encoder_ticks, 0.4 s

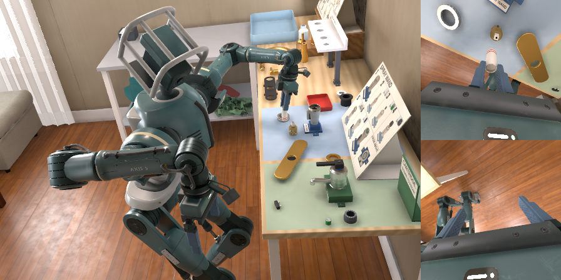R joints 16 124 -2 104 125 -96 10, 317 -450 327, 0 0 -100, 0 -100 0, 110. L joints 115 91 -108 114 -79 103 -124, 314 423 150, -15 -9 -98, 52 -85 0, 23. Torso joints 305. Base. Camera 645 -1052 1023, -35 75 -55, 93 34 -13
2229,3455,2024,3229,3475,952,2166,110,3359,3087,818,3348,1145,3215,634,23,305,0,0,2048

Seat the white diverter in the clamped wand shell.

2229,3455,2025,3228,3476,951,2165,110,3396,2923,789,3083,1176,3233,543,12,305,0,0,2048
